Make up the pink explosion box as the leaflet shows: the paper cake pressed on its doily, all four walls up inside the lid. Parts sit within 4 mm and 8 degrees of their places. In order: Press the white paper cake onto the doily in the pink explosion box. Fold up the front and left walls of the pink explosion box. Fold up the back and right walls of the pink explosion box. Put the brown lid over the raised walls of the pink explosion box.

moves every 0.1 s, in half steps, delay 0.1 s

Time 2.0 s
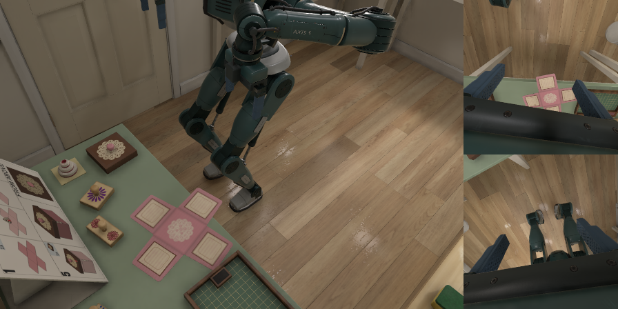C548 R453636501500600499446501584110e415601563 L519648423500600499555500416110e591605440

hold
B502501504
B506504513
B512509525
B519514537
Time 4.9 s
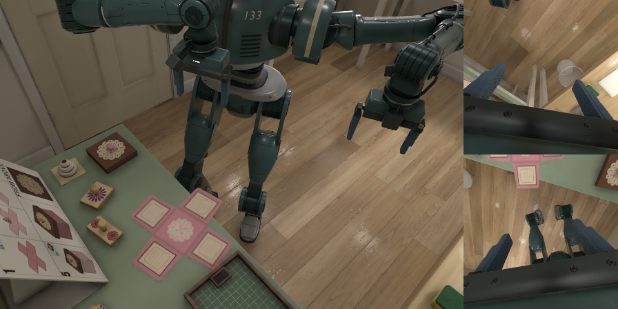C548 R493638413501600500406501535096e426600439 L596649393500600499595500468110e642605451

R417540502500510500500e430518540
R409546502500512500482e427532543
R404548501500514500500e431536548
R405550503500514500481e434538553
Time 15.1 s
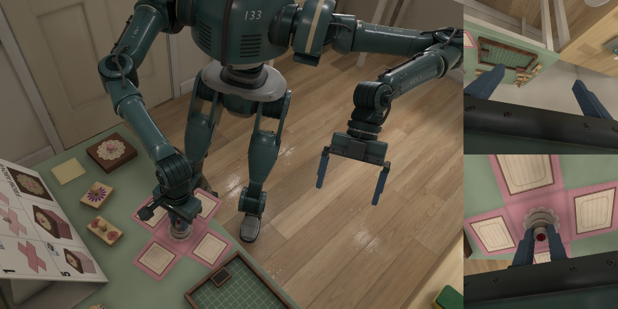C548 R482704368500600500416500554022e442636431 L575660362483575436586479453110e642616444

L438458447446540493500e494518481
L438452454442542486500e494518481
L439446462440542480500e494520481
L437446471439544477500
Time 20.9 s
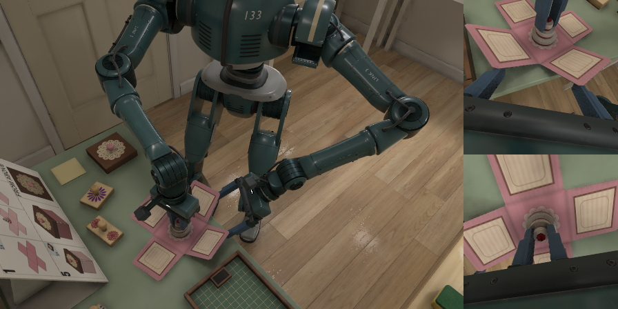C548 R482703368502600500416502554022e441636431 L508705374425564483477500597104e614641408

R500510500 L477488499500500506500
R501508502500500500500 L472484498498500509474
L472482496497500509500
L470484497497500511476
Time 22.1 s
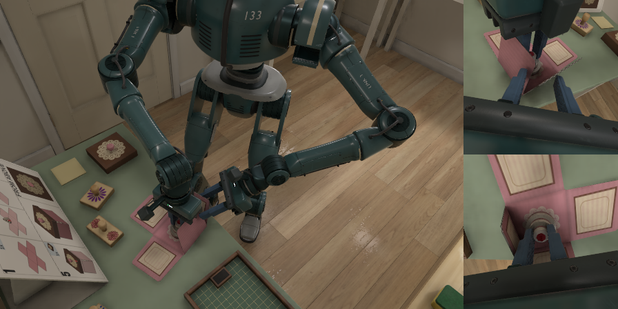C548 R482704368500600499416500554022e442636431 L495699376418553480477500597045e609647406

L503502497
L510502493
L521500485
L526500482
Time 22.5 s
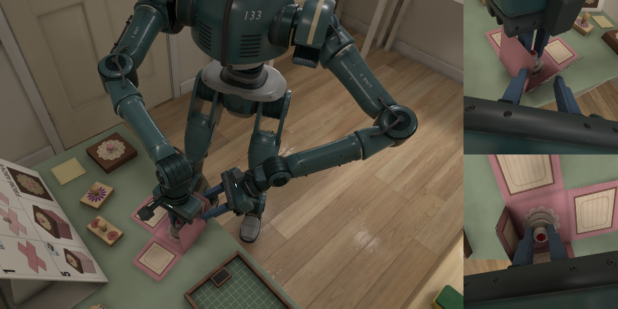C548 R482704368500600499416500554022e442636431 L496699375417553481477500597045e609646406

L522500483
L514502485
L504502486
L493500485
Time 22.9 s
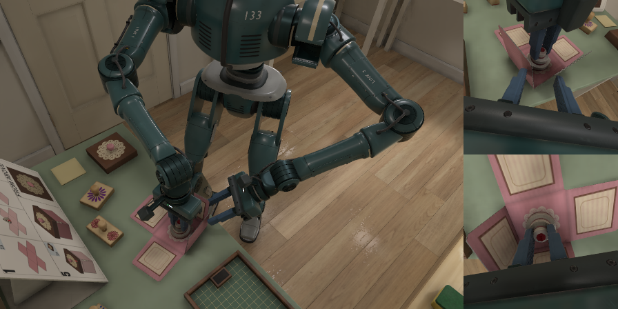C548 R482704368500600499416500554022e442636431 L500699372417553480477500597045e611641405

L483500478
L479500471
L484502474
L488502481
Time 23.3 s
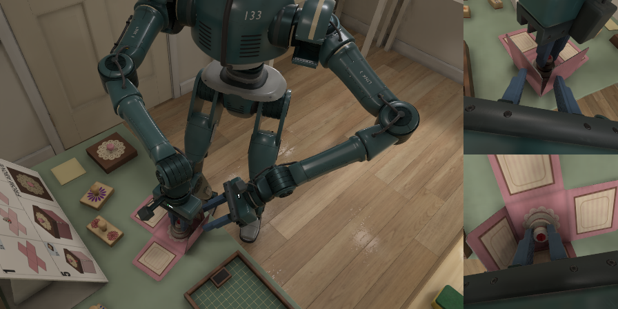C548 R482704368500600500416500554022e442636431 L497698367417553481477500597045e607641403

hold
hold
hold
L500500500500500500505
L506498507e504488499
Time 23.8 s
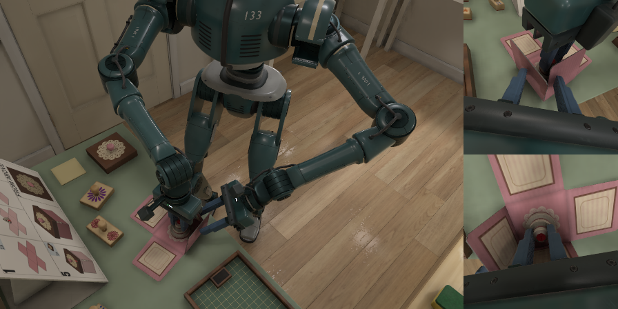C548 R482704368500600499416500554022e442636431 L496699365417553481477500597045e605642402

L511498516502500499500
L518498526501500498500
L524498532501500496517
L529502527502500491500
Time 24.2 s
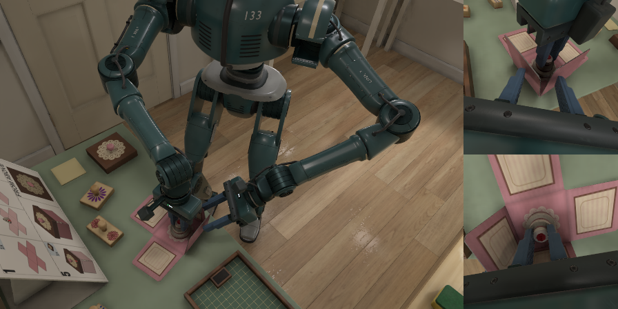C548 R482704368500600500416500554022e442636431 L498698369418554481477500597050e608639402

L529508521503500489535
L529510514503500489500
L530512510503500489535
L527512507503500491500
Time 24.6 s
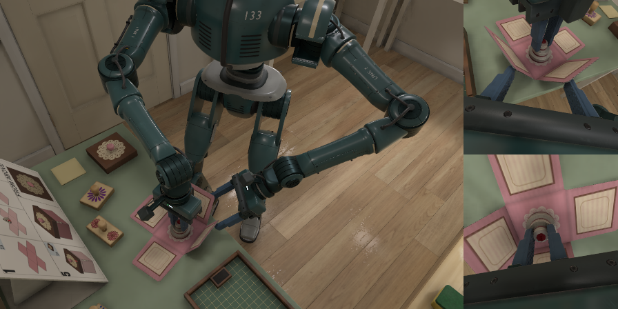C548 R482704368500600499416500554022e442636431 L505699373422560481477500597084e613637405

L522510504502502493500
hold
L504502501
L500500500
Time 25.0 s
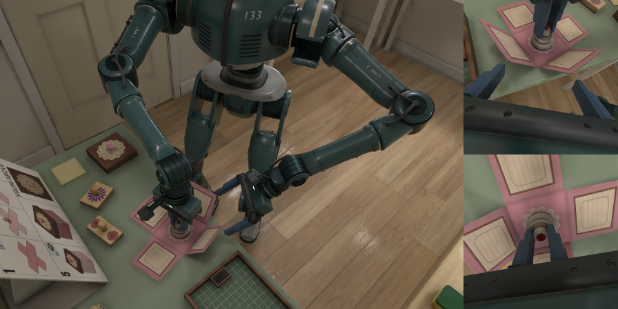C548 R482704368500600499416500554022e442636431 L509701375425564483477500597110e615636407

hold
hold
hold
R501500502 L506498498500504500500
R501492502 L516494497499508498500
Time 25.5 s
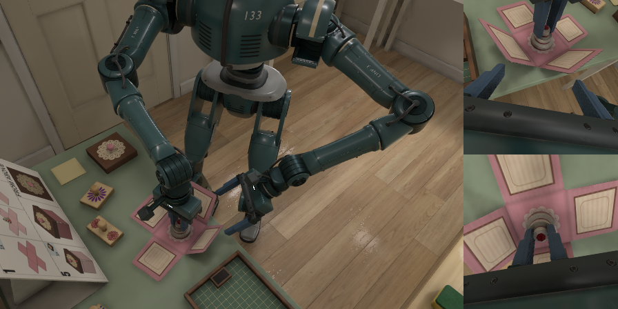C548 R482704368500600499416500554022e442636431 L509701375425564483477500597110e615636407

R500478500 L529488493499514498500
R500464500 L538482493500522500500
R499452502 L542478494500526500500
R500444506 L539478497500526500500
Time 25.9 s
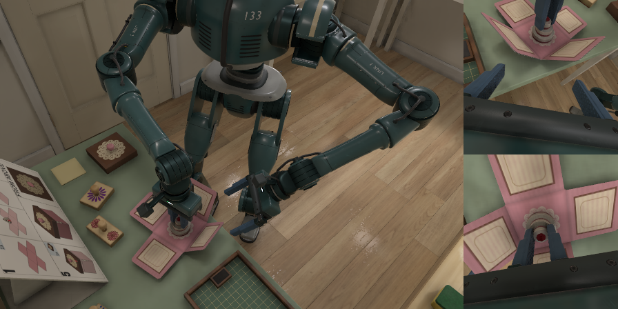C548 R482700368500600500416500554022e441634430 L515698373424565491488500599110e619635410

R502450520 L529482498500520500500
R502464533 L518490499501514502500
R501480531 L508498500
R502490520502504499500 L504500499
